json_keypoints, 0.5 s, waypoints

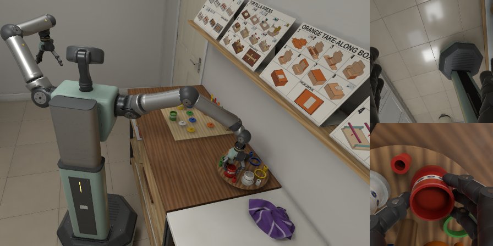R -57 -825 82, 0 4 -100, 37 93 3, 48, tips 0 -33 144, 23 23 147, 0 33 146, -23 23 146. L 490 413 319, 0 0 -100, 0 -100 0, 126, tips 0 76 145, 23 -74 147, 0 -74 147, -23 -74 147. Base. Camera -1114 -498 1104, 81 -2 -58, 6 -99 12
{"right": {"points": [-56.8, -829.3, 202.3, -69.3, -856.4, 81.2, -44.2, -793.4, 83.6], "thumb": [0.0, -32.8, 144.5], "index": [23.0, 23.1, 146.8], "middle": [0.0, 32.8, 146.4], "ring": [-23.0, 22.8, 146.1]}, "left": {"points": [490.4, 413.2, 438.8, 490.1, 340.1, 318.8, 490.1, 486.2, 318.7], "thumb": [0.0, 75.7, 144.9], "index": [23.0, -74.1, 146.5], "middle": [0.0, -74.1, 146.5], "ring": [-23.0, -74.1, 146.5]}, "base": [0.0, 0.0, 0.000]}

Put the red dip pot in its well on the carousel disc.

{"right": {"points": [-66.8, -837.8, 201.7, -75.0, -859.9, 81.0, -61.6, -807.7, 82.6], "thumb": [0.0, -22.3, 141.9], "index": [23.0, 16.6, 144.8], "middle": [0.0, 26.8, 145.3], "ring": [-23.0, 16.8, 144.6]}, "left": {"points": [489.5, 413.5, 439.1, 489.4, 340.4, 319.2, 489.4, 486.5, 319.0]}, "base": [0.7, 0.2, 0.000]}
